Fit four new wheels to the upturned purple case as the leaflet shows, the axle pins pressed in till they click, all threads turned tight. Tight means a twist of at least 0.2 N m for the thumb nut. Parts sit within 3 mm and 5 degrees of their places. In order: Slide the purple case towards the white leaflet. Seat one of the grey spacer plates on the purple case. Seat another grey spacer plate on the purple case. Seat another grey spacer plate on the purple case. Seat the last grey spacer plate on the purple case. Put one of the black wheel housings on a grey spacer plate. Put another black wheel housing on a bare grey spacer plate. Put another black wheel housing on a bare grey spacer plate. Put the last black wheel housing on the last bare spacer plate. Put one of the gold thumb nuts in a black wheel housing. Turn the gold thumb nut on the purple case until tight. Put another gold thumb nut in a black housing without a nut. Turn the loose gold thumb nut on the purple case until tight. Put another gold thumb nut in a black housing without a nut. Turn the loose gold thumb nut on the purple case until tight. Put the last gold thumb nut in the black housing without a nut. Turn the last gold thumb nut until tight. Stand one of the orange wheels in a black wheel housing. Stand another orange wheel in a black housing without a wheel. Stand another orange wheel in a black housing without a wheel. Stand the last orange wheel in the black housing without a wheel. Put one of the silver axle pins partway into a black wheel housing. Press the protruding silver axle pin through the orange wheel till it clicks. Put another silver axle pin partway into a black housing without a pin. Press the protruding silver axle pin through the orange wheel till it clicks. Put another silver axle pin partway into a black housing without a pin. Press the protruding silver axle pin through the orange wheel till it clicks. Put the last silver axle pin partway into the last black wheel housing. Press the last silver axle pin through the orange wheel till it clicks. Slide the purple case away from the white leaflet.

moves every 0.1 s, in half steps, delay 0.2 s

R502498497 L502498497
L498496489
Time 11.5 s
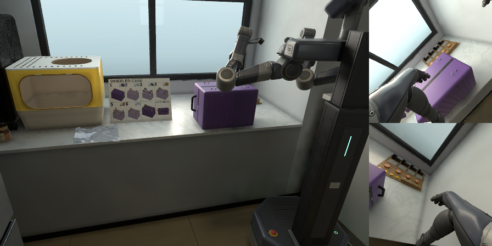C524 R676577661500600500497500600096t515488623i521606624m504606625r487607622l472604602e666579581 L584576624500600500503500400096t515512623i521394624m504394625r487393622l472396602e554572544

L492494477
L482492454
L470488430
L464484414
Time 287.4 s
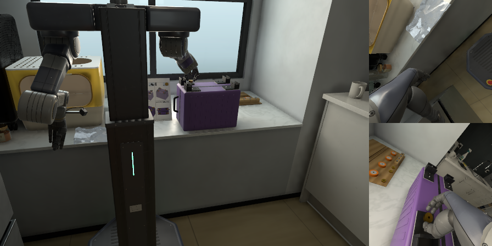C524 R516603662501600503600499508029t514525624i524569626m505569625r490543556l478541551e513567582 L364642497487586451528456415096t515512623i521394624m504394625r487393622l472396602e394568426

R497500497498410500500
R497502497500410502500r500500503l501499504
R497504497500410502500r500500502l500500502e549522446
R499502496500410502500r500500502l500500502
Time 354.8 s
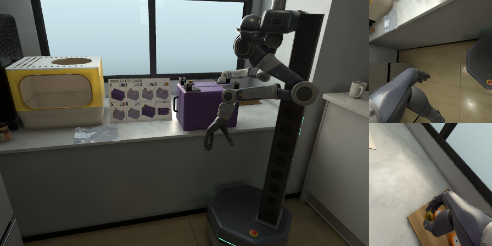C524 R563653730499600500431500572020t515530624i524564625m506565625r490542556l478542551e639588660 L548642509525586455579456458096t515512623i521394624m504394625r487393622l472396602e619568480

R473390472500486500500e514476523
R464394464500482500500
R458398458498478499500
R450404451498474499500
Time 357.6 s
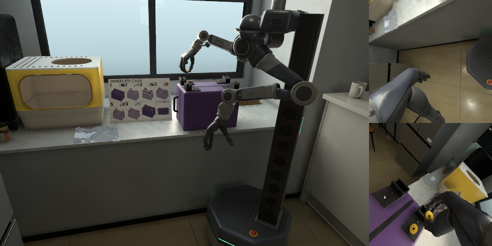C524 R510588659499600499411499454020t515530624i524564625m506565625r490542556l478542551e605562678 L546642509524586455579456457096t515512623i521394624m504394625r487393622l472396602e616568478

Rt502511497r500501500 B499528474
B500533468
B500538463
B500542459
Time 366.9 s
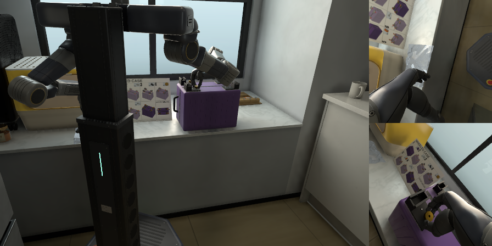C524 R524604627499600501439499580019t515530624i523563625m506564625r490543556l478542551e551563531 L380642539462586466476456414096t515512623i521394624m504394625r487393622l472396602e367567463

R497498497500550500500e510504484
R497498497500550500500
R497498500500550500500t503518494i499491497m500491496
R497498500500552500500t503517495
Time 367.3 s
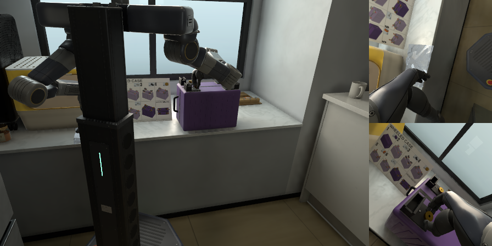C524 R524604627500600501471499596019t515530624i523564625m506564625r490543556l478542551e553565527 L380642539462586466476456414096t515512623i521394624m504394625r487393622l472396602e367567463

R496498499500552500500i499492498
R496498499500550500500t502517495
R496498499500550500500e486498517
R496500499500552500500
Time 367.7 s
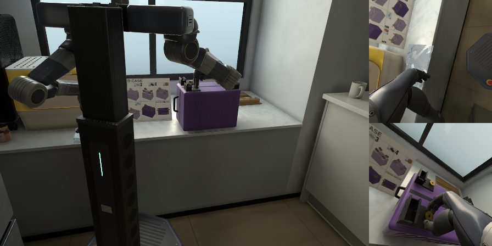C524 R524604627500600501509499600019t515530624i524563625m506564625r490543556l478542551e551566529 L380642539462586466476456414096t515512623i521394624m504394625r487393622l472396602e367568463

R497500500500552500500t503515496i499493498m500492497
R497498500499552499500t504514496i499494498
R497500500499552499500
R497500500500550500500t504514496m500493497e471490536
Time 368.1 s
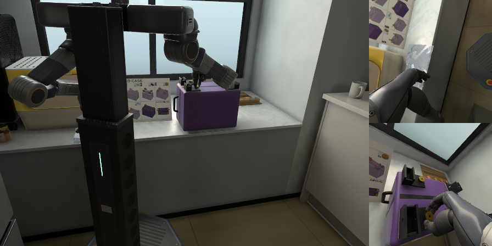C524 R524604627500600501546499589019t514530624i524563625m506564625r490543556l478542551e546566534 L380642538462586466476456414096t515512623i521394624m504394625r487393622l472396602e367567463

R496498499500550500500
R497500500499552499500
R497500500497552500500
R497500500499550501500t504516495m500492497
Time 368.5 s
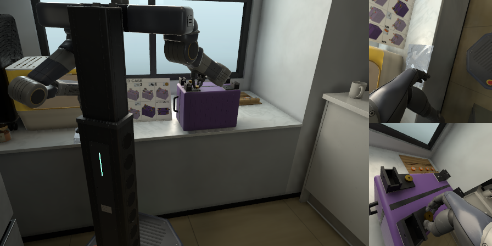C524 R524604627501600501576498565019t515530624i524563625m506565625r490543556l478542551e539564541 L380642539462586466476456414096t515512623i521394624m504394625r487393622l472396602e367568463

R497500500500550500500i499493498m500491497
R497500500499552499500
R497500500499552499500t505516495e451474536
R497500500500550500500
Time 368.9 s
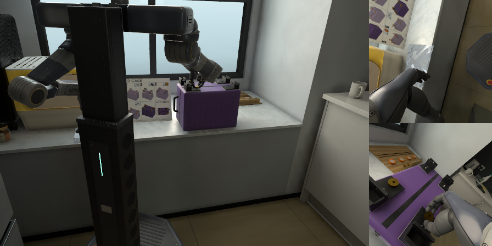C524 R524605627501600501596499527019t514530624i524563625m507565625r490543556l478542551e530562548 L380642538462586466476456414096t515512623i521394624m504394625r487393622l472396602e367568463

R497500500499548501500
R497500500499538501500
R497500500500526500500
R497500500500514500500t505515496
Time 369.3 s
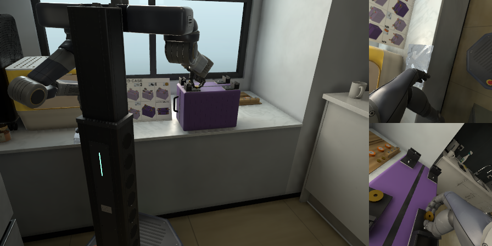C524 R524605628501600500600499496019t515530624i524563625m507565625r490543556l478542551e520557555 L380642539462586466476456414096t515512623i521394624m504394625r487393622l472396602e367568463

hold
hold
R499498499t504511497i499495498m499493497
R500496500500496503500t501504499i500498499m500498499
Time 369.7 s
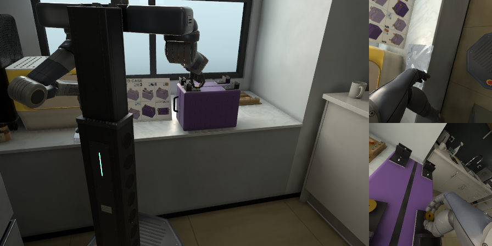C524 R524605628502600500599498487019t515530624i524563625m507565625r490543556l478542551e518556556 L380642538462586466476456414096t515512623i521394624m504394625r487393622l472396602e367568463

R500492500500490503500t500499500i500501500m500501500
R500488500499482501500t500498500i500502500m501502500
R501490499499460501500t500497500i500503500m500503500
R501496496500438500500i500503500
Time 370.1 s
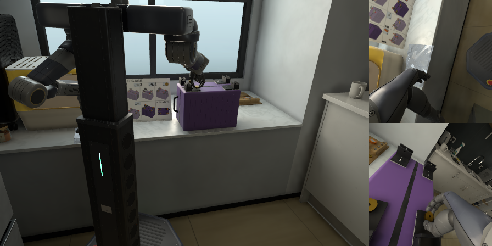C524 R524604628501600500600499492022t515528624i524564625m506567625r490543556l478542551e520556555 L380642539462586466476456414096t515512623i521394624m504394625r487393622l472396602e367568463

R501498493500422500500t500498500m500501500r500499501l500500501e577528452
R500500494500414500500i500502500r500498503l500499503
R498504493499410501500r500497504l501497504
R497506494499410501500t500499500r500499506l500499504e565520438
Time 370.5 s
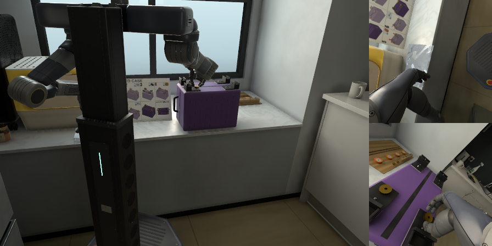C524 R524603628501600501588498548027t514526624i524568625m507569625r490542557l478541552e536562545 L380642539462586466476456414096t515512623i521394624m504394625r487393622l472396602e367567463

R499504496501410501500r500499504l500499502
R499502496501410501500l500500502
R500500497501412501500r500500502e542500457
R500500497500416500500r500500502l501500502
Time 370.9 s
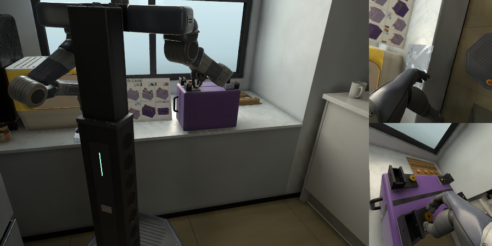C524 R524604627501600501546499589028t514525624i524569625m507569625r490540563l478539555e548566532 L380642539462586466476456414096t515512623i521394624m504394625r487393622l472396602e367567463

R503498497500420500500r500500502
R503496500500424503500r500500502l500500502
R503498500500428503500l500500502
R501498499501432501500
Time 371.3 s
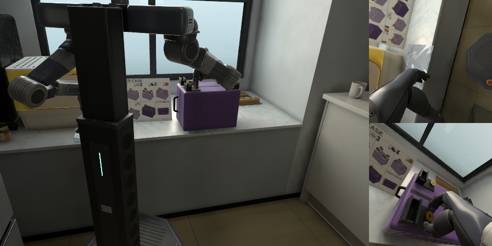C524 R524604627501600501478499598029t514525624i524569625m507569625r490540565l479539558e553565527 L380642539462586466476456414096t515512623i521394624m504394625r487393622l472396602e367568463

R501498499501446501500
R500498500500462500500
R499498499500480500500
hold
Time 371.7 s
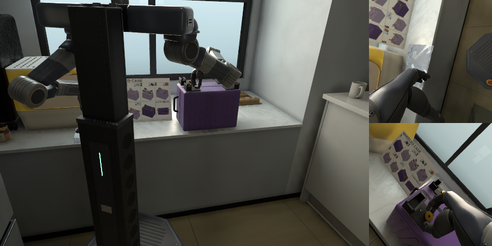C524 R524604627499600501444499583029t514525624i524569625m507569625r490540566l479539559e551563531 L380642539462586466476456414096t515512623i521394624m504394625r487393622l472396602e367568463

hold
hold
hold
R500500497
hold
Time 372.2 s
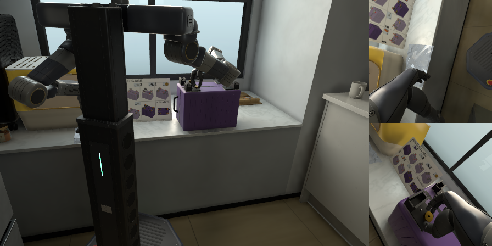C524 R524604627499600501439499579029t514525624i524569625m507569625r490540566l479539559e551563531 L380642539462586466476456414096t515512623i521394624m504394625r487393622l472396602e367568463

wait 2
R500500500t501504500i500497500m500495500
R500500500500504500500e503494500
R499500499500512500500t500504500i500497500m500495500
R500500497500522500500t500499501i500497501m500499500
R500502497500538500500t501506499i499499500m499497499r500500499
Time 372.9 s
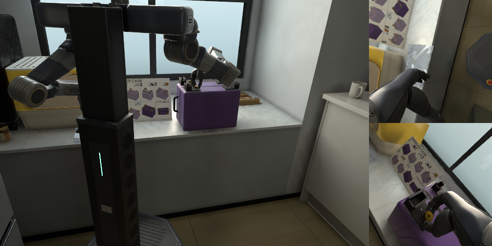C524 R524604627499600501442499582023t515527624i524566625m507565626r490540566l479539559e552562531 L380642539462586466476456414096t515512623i521394624m504394625r487393622l472396602e367567463

R499502499500552500500t502512497i499497499m499494498r500500497l500500497
R499500499500558500500t502515495i499495497m499492496l501500497
R499498499500562500500t502514495i499494498m500492496r500500497
R497498500500568500500t501513496m500493497r500500497l501501498e497500506
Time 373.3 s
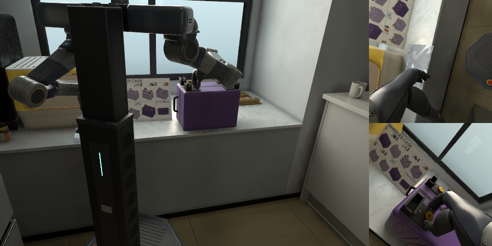C524 R524605627499600501474499597020t515530624i524565625m506564625r490540564l479539557e553564527 L380642538462586466476456414096t515512623i521394624m504394625r487393622l472396602e367567463

R497498500501570499500t501513496m500492497l500500498
R497498500501572499500t502516495i499494498m500491497r500500497l500500498
R497498500500574500500t503518494i499493498m500490496r500500497l500500498
R499498501500576500500t503519494i499492498l500501498e463492545
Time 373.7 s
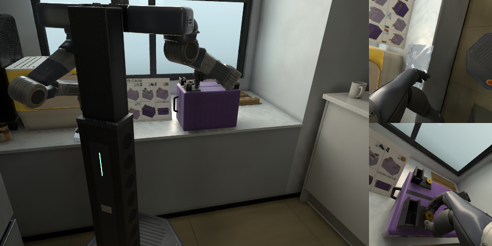C524 R524605627500600501525499597019t514530624i524564624m506564625r491540560l479540555e551566530 L380642539462586466476456414096t515512623i521394624m504394625r487393622l472396602e367568463

R499498501500576500500t503520494m499489496r500501498l500501498
R499498501499576499500l500501498
R499498501499576499500
R499498501500576500500t504521493r499501499l500501499e439480555
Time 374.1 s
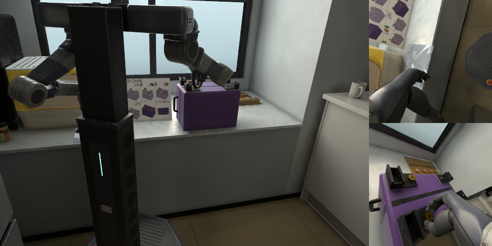C524 R524605627501600501573499568019t513530624i524563624m506563625r491541558l479541552e541564539 L380642538462586466476456414096t515512623i521394624m504394625r487393622l472396602e367568463

R499498501500574500500
R499498501499574501500t505520494i499494498m500490496r499501499
R499498501499572501500
R499498501500558500500t505519494r500501499
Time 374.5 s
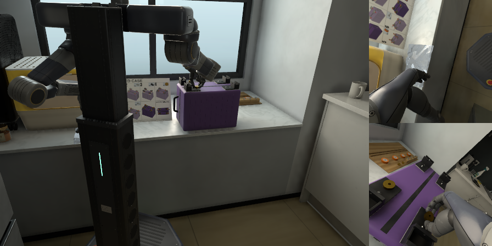C524 R524605628501600500598499519019t512530624i524563624m506564625r490542557l478542551e528560550 L380642539462586466476456414096t515512623i521394624m504394625r487393622l472396602e367568463

R499498501500538500500
R500498500500520500500
Rt505518495
hold
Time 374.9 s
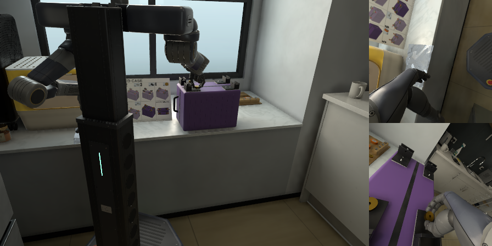C524 R524605628502600500599498488019t512530624i524563624m506564625r490542556l478542551e518556556 L380642539462586466476456414096t515512623i521394624m504394625r487393622l472396602e367568463

Rt506518495m500490496
Rt504513496i499496499m500492497
R500496500t501505499i500499500m500497499
R500494500499496501500t500499500i500501500m500501500
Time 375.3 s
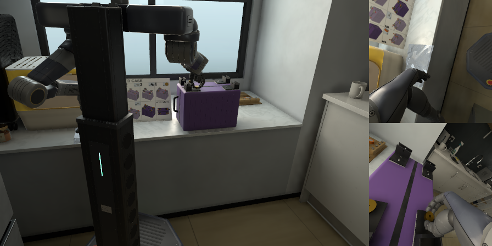C524 R524605628502600500599498487019t513530624i524563624m506564625r490542556l478542551e518556556 L380642538462586466476456414096t515512623i521394624m504394625r487393622l472396602e367568463

R501490501499490501500t500498500i500502500m500502500
R501488501500482503500t500497500i500503500m500503500
R500492497500460503500i500502500e549514478
R500496494500438500500e571522463
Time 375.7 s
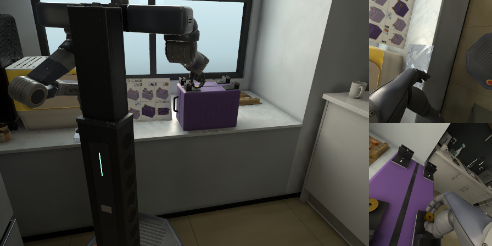C524 R524603628501600500600499494024t512527624i524565625m506567626r490542556l478542551e520556555 L380642539462586466476456414096t515512623i521394624m504394625r487393622l472396602e367568463

R501500493500422500500t502499500i500501500m500501500r500500503l500498504
R501500493499414501500i500502500r500499504l500499503
R500502494500410500500r500499503l500499502
R497504494500410500500r500500502l500500502e567518439
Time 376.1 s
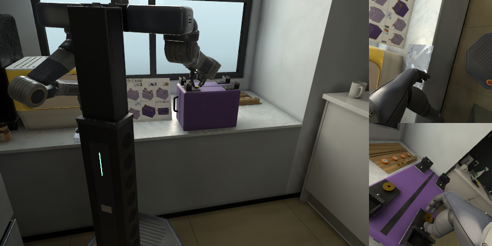C524 R524603628501600500588499548028t513525624i524567625m506568626r490542559l478540554e536562545 L380642539462586466476456414096t515512623i521394624m504394625r487393622l472396602e367567463

R496504496500410500500r500500502
R499502496500410503500t501500500r500500503l500500503
R500502497500412503500i500501501e540502453
R501498499501416501500r500500502
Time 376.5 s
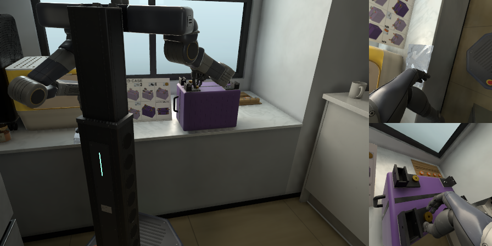C524 R524604627501600500530499595028t514525624i524568625m506569626r490542562l478540556e549565532 L380642539462586466476456414096t515512623i521394624m504394625r487393622l472396602e367568463

R503498500501420501500r500500502l501500501
R503498500501424501500l501500501
R503498500500428503500
R501498499499432501500r500499501l500500501
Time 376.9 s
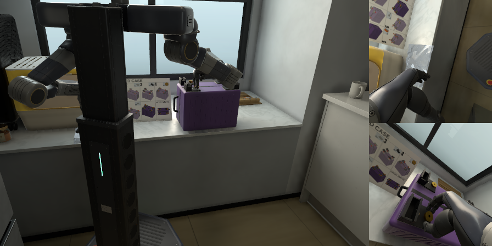C524 R524604627501600501478499598029t515525624i524569626m506569626r490542564l478540558e553564527 L380642539462586466476456414096t515512623i521394624m504394625r487393622l472396602e367568463

R499498499500446500500l500499501
R499496499501462501500r500499501
R500498497501480501500
Rr500500501l501500501
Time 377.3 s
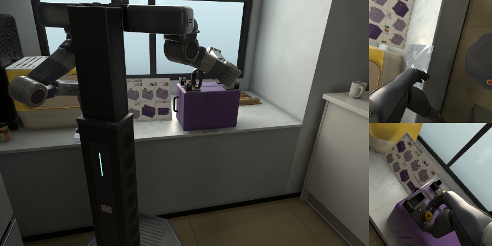C524 R524604627499600501441499581029t515525624i524569626m506569626r490541565l478539559e551562531 L380642539462586466476456414096t515512623i521394624m504394625r487393622l472396602e367567463

hold
hold
Rt500504501i500494500m500495500
R499500499500504500500t500504501e504494499
R499502499500512500500t500505500
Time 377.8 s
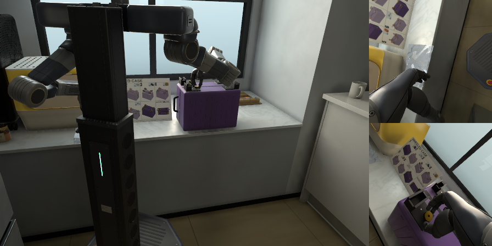C524 R524604627499600501439498579027t515526624i524568626m506568626r490541566l479539560e551562531 L380642539462586466476456414096t515512623i521394624m504394625r487393622l472396602e367567463

R500502497499522499500t501506498i499497499m500497499r500500499l500500499
R500502497499538499500t502514496i499494498m500494497r500500497l500500497
R499502499500552500500t502514496
R499500499501560499500t502513496i499494498m500494497r500500497l501500497
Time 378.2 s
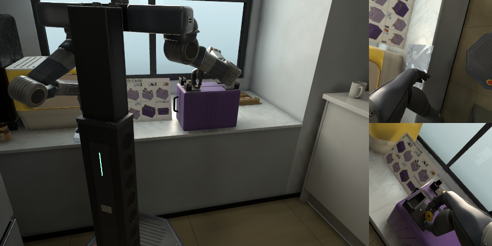C524 R524604627500600500454499589020t514529624i524564625m506564625r490541565l479539559e553562529 L380642539462586466476456414096t515512623i521394624m504394625r487393622l472396602e367567463

R499500499501562499500t502515495i499493497m500493497r500500497l501501498
R497500500500566500500l501501498e496502504
R497500500500570500500t503518494i498491497m500492496r500500497l500500498
R497500500500574500500t504520494m500491497l500500498
